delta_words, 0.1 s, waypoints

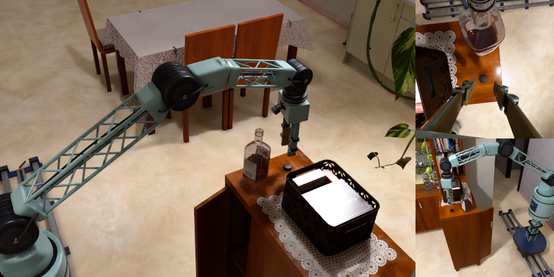R 326 1149 1363, 3 100 2, -22 -2 98, 57. Camera 2344, 0 63 77, 100 0 0

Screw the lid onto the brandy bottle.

R right 4 down 22 tipaway 0 close 1
